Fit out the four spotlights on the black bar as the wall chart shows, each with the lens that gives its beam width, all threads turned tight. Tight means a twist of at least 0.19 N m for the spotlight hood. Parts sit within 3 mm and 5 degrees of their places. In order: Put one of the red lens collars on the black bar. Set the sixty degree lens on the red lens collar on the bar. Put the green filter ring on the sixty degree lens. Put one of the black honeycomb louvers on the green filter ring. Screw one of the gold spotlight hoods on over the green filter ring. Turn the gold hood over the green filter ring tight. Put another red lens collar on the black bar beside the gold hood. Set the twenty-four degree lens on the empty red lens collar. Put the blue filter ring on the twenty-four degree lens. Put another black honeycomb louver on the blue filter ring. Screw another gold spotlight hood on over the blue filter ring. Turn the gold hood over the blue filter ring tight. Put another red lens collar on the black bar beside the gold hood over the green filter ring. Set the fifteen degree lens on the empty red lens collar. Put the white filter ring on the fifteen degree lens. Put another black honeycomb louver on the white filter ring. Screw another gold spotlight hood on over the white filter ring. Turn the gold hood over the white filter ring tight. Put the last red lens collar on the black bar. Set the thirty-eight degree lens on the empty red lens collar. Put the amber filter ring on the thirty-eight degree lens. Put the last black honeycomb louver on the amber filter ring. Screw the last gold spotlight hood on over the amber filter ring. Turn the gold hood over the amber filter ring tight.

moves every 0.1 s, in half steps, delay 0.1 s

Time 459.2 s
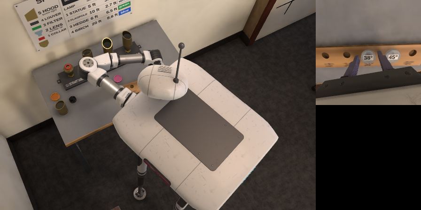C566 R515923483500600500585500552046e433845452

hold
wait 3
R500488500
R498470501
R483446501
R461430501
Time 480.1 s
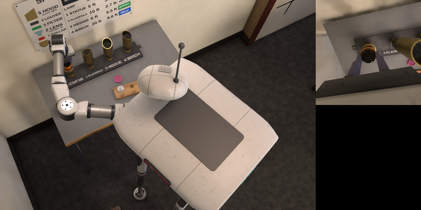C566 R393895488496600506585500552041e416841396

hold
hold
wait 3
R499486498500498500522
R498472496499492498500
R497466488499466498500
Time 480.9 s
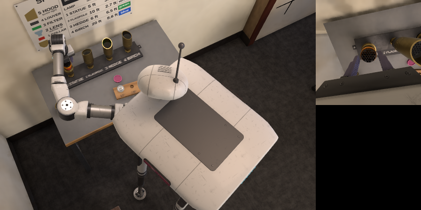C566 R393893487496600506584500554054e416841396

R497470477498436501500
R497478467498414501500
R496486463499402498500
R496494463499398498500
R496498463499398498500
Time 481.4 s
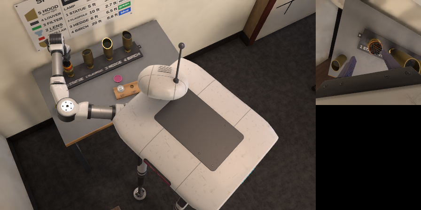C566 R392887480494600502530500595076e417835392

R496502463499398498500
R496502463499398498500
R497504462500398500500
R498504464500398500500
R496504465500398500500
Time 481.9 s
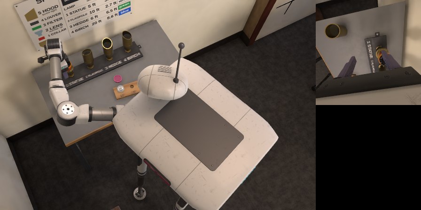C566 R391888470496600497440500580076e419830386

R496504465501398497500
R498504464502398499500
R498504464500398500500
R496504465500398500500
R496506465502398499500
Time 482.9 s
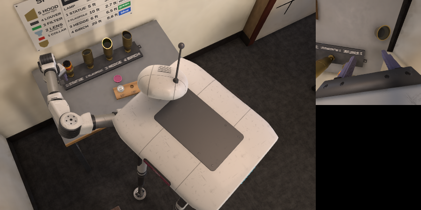C566 R389890452502600498437500422076e424825370

R496506465501398502500e510504468
R494506466498398501500e515490472
R496506465498398501500e512504471
R496510465498398501500e511510469
R496514465498398501500e515498472
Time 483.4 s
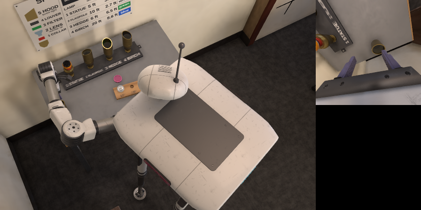C566 R388892441501600500537500407076e428824362

R495516467498402501500e512496478
R496522469498410501500e507516475
R496532476498426501500e504522479
R499538481498446501500
R500534489500472500500
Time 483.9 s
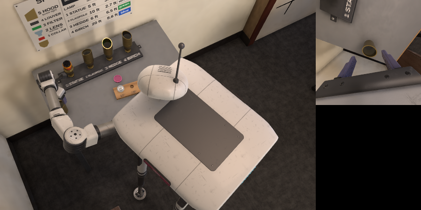C566 R387898433500600500593500462076e430827355

R500524496500490500500
R500514500
hold
hold
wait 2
R497508499
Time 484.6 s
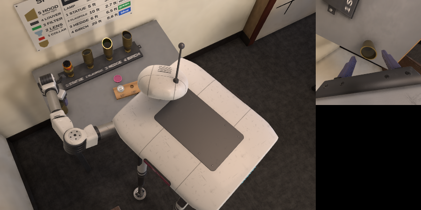C566 R387903432500600500595500470076e430829354

R496520495
R498540494
R498556496
R500560500
R500556500
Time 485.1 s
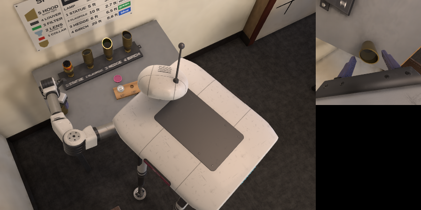C566 R387912431500600500595500470076e429833354

R500548500
R500536500
R500524500
R500512500500500500472
R500506500
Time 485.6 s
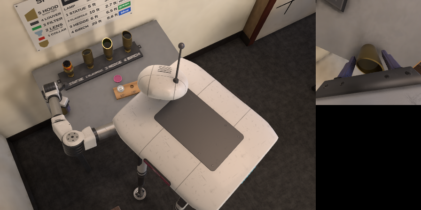C566 R387922431500600500595500470076e427838355

hold
R500502500
hold
hold
hold
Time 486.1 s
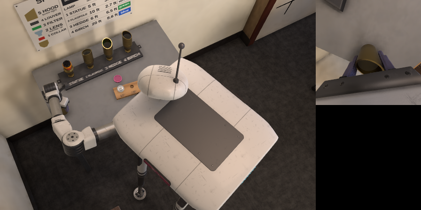C566 R387923431500600500595500470057e427839355

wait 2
R500488500
R500472500
R500446504
R501424513
R504410535
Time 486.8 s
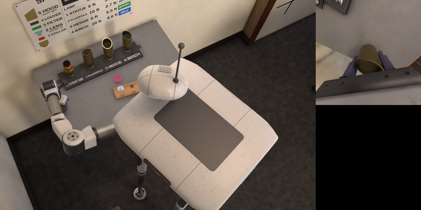C566 R387915432500600500595500470057e428836355

R507406558500498500500
R509418580
R511432595500498500500
R513440605500498500500
R511442606
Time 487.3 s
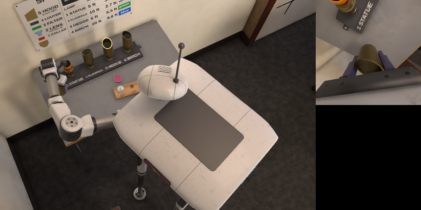C566 R389893452500600500596500471057e425825367

R511444606500498500500
R511444606500496500500
R511452601
R511466591501498502500
R509496568501498502500
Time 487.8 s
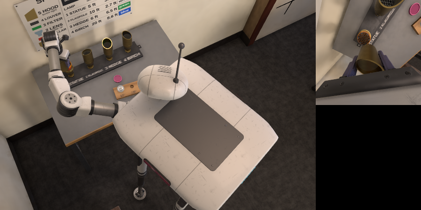C566 R392880477501600500596499473057e422820393

R505524543
R501532519
R500522504
R500510500
hold
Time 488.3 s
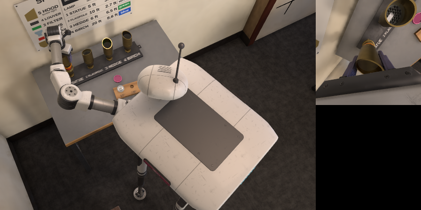C566 R393884488500600500597500474057e421822402

hold
hold
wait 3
R502508499e497496497
R502518499
R501522497
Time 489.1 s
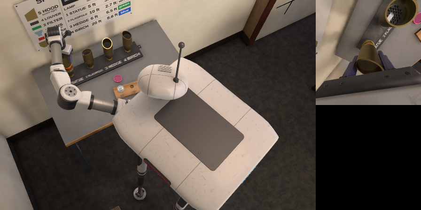C566 R393885488500600500597500474057e420822402

R500522500
R500514500
R500508500
hold
hold
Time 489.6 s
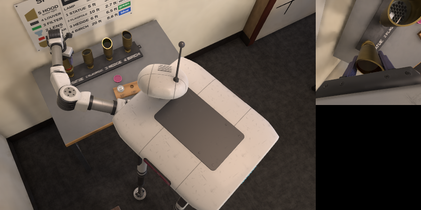C566 R393890487500600500597500474057e419824402

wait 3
R500512500
R500526500
R500536500
R500540500
R501532502
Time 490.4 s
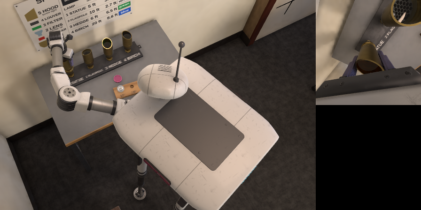C566 R393894487500600500597500474057e419826402

R500518500
R499508498
R499502498
hold
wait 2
R499502498499544498500
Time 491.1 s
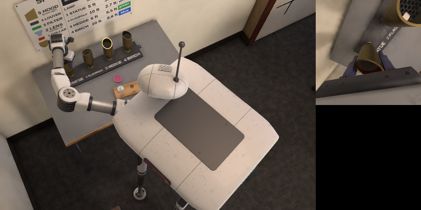C566 R393899488499600500597501474057e418828402

R499502498499588498500
R499502498499606498500
R499502498499608498500
R500502500499608498500
R500502500499606498500
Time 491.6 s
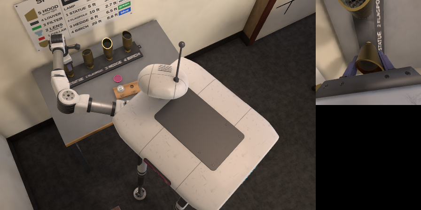C566 R393899488499600500547501412057e417831401

R498502501499606498500
R498502501499608498500
R498502501499608498500
R498502501499608498500
R498502501499606498500
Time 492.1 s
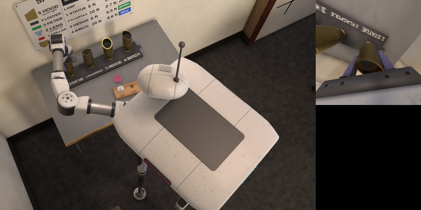C566 R393899487500600500451500413057e416835400

R498502501499606498500
R498502501499608498500
R498502501499608498500
R499502503500606500500
R501502502500606500500
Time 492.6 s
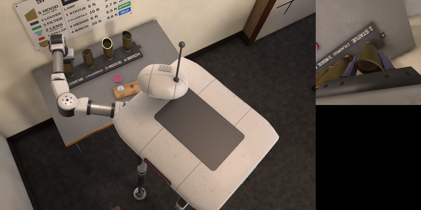C566 R393899487500600500400500494057e416838400

R501502502500608500500
R501502502500608500500
R501502502500608500500
R501502502500608500500
R501502502500608500500
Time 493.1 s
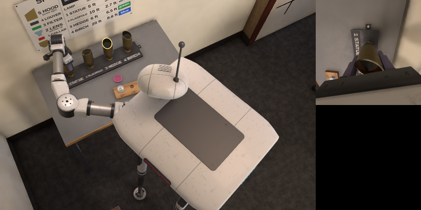C566 R393899487500600500441500581057e416841400

R501502502500606500500
R501502502500606500500
R501502502500608500500
R500502500500608500500
R500502500500608500500
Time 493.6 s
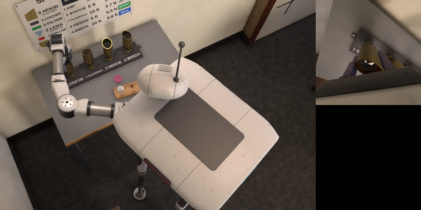C566 R393900488500600500536500593057e415843400

R500502500500608500500
R500502500500600500500
R500502500500562500500
R500502500500522500500
hold
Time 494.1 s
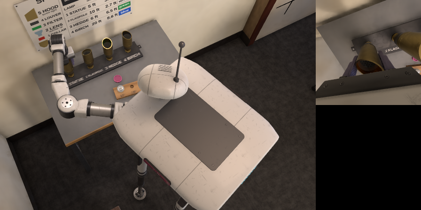C566 R393900488500600500591500541057e415844400

hold
R500502500500500500511
hold
hold
hold
R500500500500476500500
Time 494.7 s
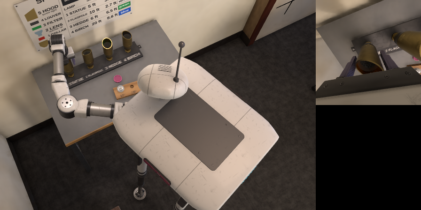C566 R393900488500600500591500541068e415844400

R500500500500432500500
R500498500500400500500
R500498500500390500500
R500498500500390500500e500498500
R500500500500390500500
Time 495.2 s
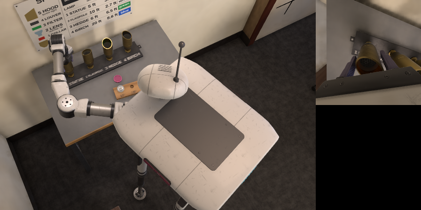C566 R393900488500600500549500587068e415843400

R500500500500390500500
R500500500500390500500
R500500500500390500500
R500500500500390500500
R500500500500390500500
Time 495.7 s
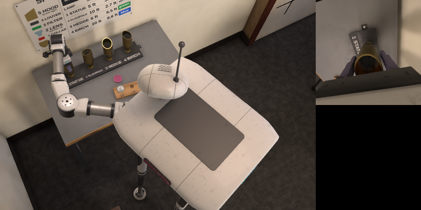C566 R393900488500600500451500587068e415841400

R500500500500390500500
R500500500500390500500
R500500500500390500500
R500500500498390501500e501496502
R500500500498390501500
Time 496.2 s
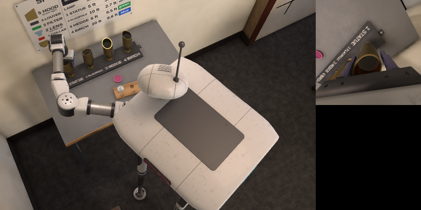C566 R393900488500600500400500492068e416839400

R500500500500388500500
R500500500500388500500
R500500500500390500500
R500500500500390500500
R500500500498390501500
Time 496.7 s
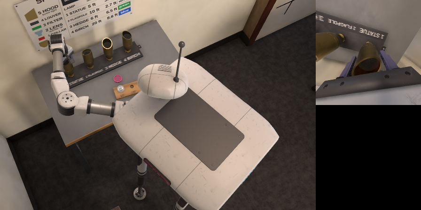C566 R393900488500600500456500410068e416836401

R500500500498390501500
R500500500501390502500
R502500499501390502500
R500500500500390500500
R500498500500390500500
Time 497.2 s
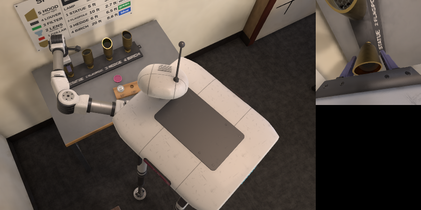C566 R393900487500600500554500416068e417832401

R500500500500390500500
R500500500498390501500e504488505
R500500500499414498479
R500500500499458498500
hold
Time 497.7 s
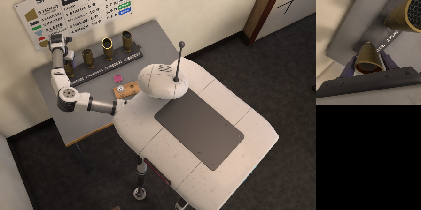C566 R393900487500600500599500490067e418828402

hold
hold
hold
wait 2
R500500500500546500500
R500500500502592499500
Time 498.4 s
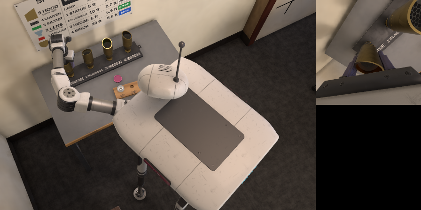C566 R393900487500600500599500487057e418828402

R500500500501608497500
R500500500501610497500
R500500500501610497500
R500500500501610497500
R500500500499610498500
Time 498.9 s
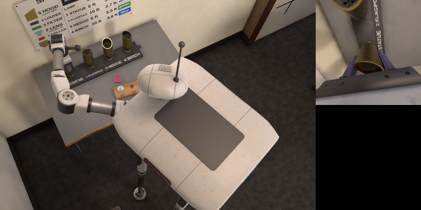C566 R393900487499600500542500409057e417832401

R500500500499610498500
R500500500499610498500
R500500500499612498500
R500500500499612498500
R500500500499610498500
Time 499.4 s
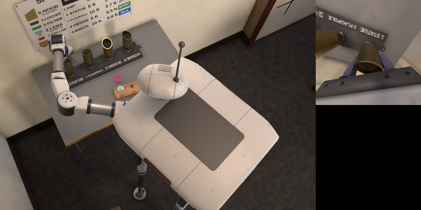C566 R393900488499600501443500418057e416836400

R500500500499610498500
R500500500499610498500
R500500500497610499500
R500500500497610499500
R500500500497610499500
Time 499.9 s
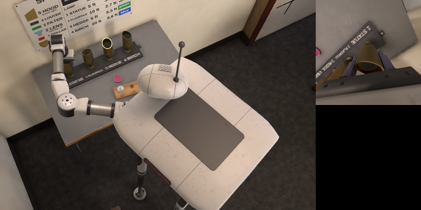C566 R393900488499600501400499506057e416839400

R500500500497610499500
R500500500497610499500
R500500500498612501500
R500500500498612501500
R500500500498610501500
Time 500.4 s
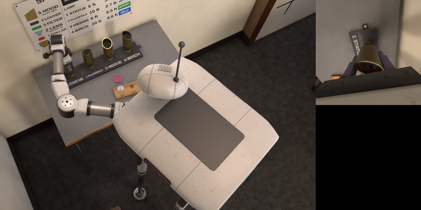C566 R393900488500600501454499589057e415842400

R500500500500610500500
R500500500500610500500
R498500501500610500500
R498500501500610500500
R498500501500610500500
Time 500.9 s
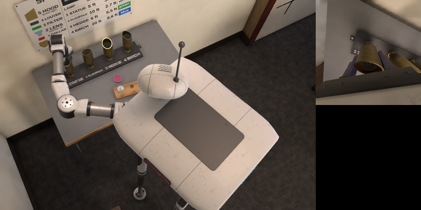C566 R393900487500600500543500590057e415843400

R500500500500604500500
R500498500500566500500
hold
hold
R498498501500500500500
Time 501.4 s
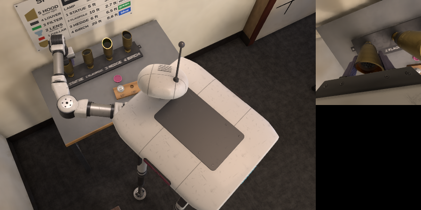C566 R393900487500600500591500541057e415844400

hold
hold
R501498502500500500511
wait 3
R500500500
hold
R499502498500492500500
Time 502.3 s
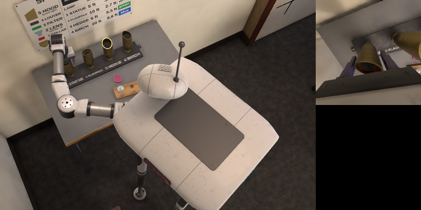C566 R393900488500600500591500540068e415844400

R500500500500458500500
R500500500500422500500
R500500500500404500500
R500500500500400500500e500500500
R500500500500400500500
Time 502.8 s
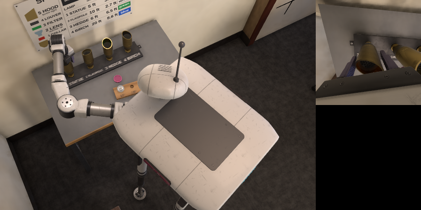C566 R393900487500600500562500579068e415843400

R500500500500400500500
R500500500500400500500
R500500500500400500500
R500500500500402500500
R500500500498408501479
